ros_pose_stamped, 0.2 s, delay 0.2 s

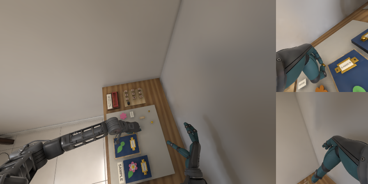R 372 -125 343, 62 68 -38, 77 -44 46, 96, tips 15 -12 123, 21 106 124, 4 106 125, -13 107 122. L 364 94 80, 0 0 -100, -50 87 0, 2, tips 18 -34 107, 18 -56 108, 7 -45 63, -10 -43 56. Base. Camera 223 21 901, 48 15 -87, 31 -95 0
right_pose: {position: {x: 0.3720, y: -0.1255, z: 0.3427}, orientation: {x: -0.648, y: -0.521, z: -0.549, w: 0.085}}
right_gripper: {position: 0.0960}
right_thumb: {thumb_x: 0.0149, thumb_y: -0.0120, thumb_z: 0.1231}
right_index: {index_x: 0.0211, index_y: 0.1056, index_z: 0.1242}
right_middle: {middle_x: 0.0039, middle_y: 0.1063, middle_z: 0.1253}
right_ring: {ring_x: -0.0125, ring_y: 0.1067, ring_z: 0.1216}
left_pose: {position: {x: 0.3640, y: 0.0941, z: 0.0796}, orientation: {x: -0.257, y: 0.967, z: 0.000, w: 0.000}}
left_gripper: {position: 0.0016}
left_thumb: {thumb_x: 0.0178, thumb_y: -0.0337, thumb_z: 0.1067}
left_index: {index_x: 0.0185, index_y: -0.0559, index_z: 0.1083}
left_middle: {middle_x: 0.0066, middle_y: -0.0447, middle_z: 0.0628}
left_ring: {ring_x: -0.0103, ring_y: -0.0427, ring_z: 0.0561}
base: {forward: 0.0000, left: 0.0000, turn_left: 0.000}

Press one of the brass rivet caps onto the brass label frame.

right_pose: {position: {x: 0.3720, y: -0.1256, z: 0.3426}, orientation: {x: -0.649, y: -0.521, z: -0.549, w: 0.085}}
left_pose: {position: {x: 0.3261, y: 0.0967, z: 0.0664}, orientation: {x: -0.256, y: 0.967, z: 0.000, w: -0.001}}
left_gripper: {position: 0.0000}
left_thumb: {thumb_x: 0.0177, thumb_y: -0.0377, thumb_z: 0.1037}
left_index: {index_x: 0.0195, index_y: -0.0509, index_z: 0.1053}
left_middle: {middle_x: 0.0066, middle_y: -0.0448, middle_z: 0.0634}
left_ring: {ring_x: -0.0103, ring_y: -0.0437, ring_z: 0.0551}
base: {forward: -0.0001, left: -0.0001, turn_left: 0.000}
